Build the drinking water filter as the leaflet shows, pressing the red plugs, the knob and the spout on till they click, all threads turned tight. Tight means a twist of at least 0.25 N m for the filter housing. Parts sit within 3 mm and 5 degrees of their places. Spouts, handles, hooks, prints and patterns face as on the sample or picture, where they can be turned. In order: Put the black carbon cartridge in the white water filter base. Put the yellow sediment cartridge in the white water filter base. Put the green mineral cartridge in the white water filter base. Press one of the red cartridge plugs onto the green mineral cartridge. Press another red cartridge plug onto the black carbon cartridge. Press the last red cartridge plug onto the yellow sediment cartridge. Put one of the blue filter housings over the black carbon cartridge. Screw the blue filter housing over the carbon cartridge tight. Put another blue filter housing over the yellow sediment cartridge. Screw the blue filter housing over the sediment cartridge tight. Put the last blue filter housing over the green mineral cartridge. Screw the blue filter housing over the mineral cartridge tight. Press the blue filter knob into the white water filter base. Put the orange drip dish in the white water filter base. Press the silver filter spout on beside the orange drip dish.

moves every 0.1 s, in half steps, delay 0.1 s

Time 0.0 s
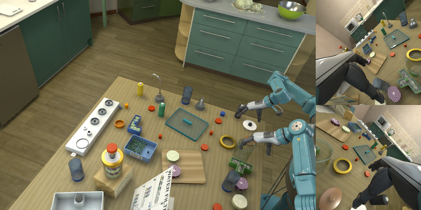C543 R654747496500600500405500531096t515488623i521606624m504606625e706720553 L630717418500600500595500469096t515512623i521394624m504394625e645688340

hold
R500496500 L500496500
R500488500e500498497 L501488498e495500504
R503478500e502494494 L503478500e494496505
R503468500e506484492 L503468500e498486506
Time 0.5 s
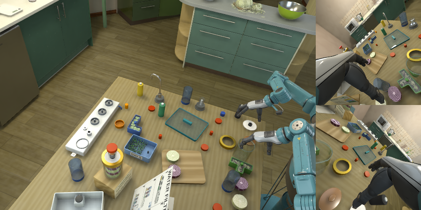C543 R654745496500600500405500531096t515488623i521606624m504606625e705719553 L630715418500600500595500469096t515512623i521394624m504394625e645688340

R501458498e506474492 L503458500e501478506
R500450500e506468489 L500450500e501474508
R500446500502500501500e506466489 L500448500e502470507
R500448500e507462491 L500450500e505466506
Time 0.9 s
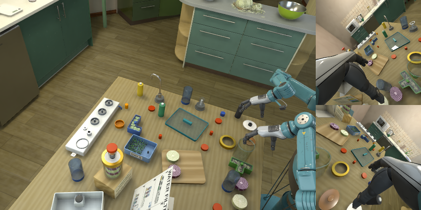C543 R654733496500600500405500531096t515488623i521606624m504606625e707712550 L630704418500600500595500469096t515512623i521394624m504394625e645681342

R500456500e509462492 L500456500500500503500e506466502
R500456500e511462493 L500456500e506466502
R500456500e511462493 L500454500500500500500e508464503
R500456500e509462495 L500454500e506462505
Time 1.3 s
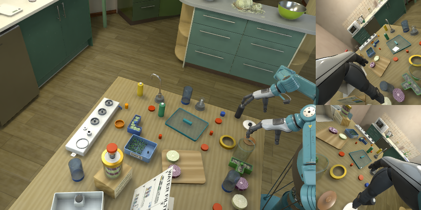C543 R654725496499600501405499531096t515488623i521606624m504606625e708706549 L630695418499600500595501469096t515512623i521394624m504394625e646676343

R500456500e508464493 L500456500e505466504
R500456500e508464493 L500456500e505466504
R500456500e508462493 L500456500e506464502
R500456500e508462493 L500456500e506464502
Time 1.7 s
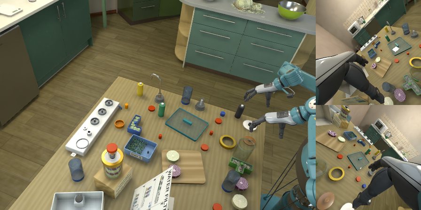C543 R654714496500600501405499531096t515488623i521606624m504606625e710696547 L631684418500600500595500469096t515512623i521394624m504394625e648666344

R500456500e508462493 L499458502e505464504
R500456500e506462492 L499456502e505464504
R500456500e505462494 L499456502e505464504
R500462500e505466494 L500462500e503468502
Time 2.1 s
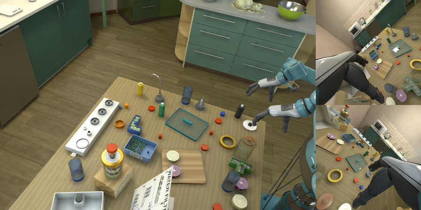C543 R654705496500600501405499531096t515488623i521606624m504606625e712688546 L630675418500600500595501469096t515512623i521394624m504394625e648658345

R497460500e505466494 L498460499e502470504
R497456500498500499500e503464492 L498456499e502468504
R500456500e503466492 L499456502e502468507
R500462500e503470492 L499462502e501472506
